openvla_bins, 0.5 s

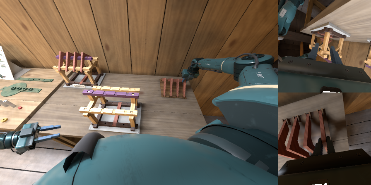R 387 -99 789, 2 45 89, 100 6 -5, 14. L -420 199 476, 83 -2 56, -42 -67 61, 38. Base. Head -25 48. Camera 619, 0 -67 -74

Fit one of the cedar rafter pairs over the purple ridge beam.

127 122 122 128 128 128 0 128 128 128 128 128 128 88 128 128 128 128 128
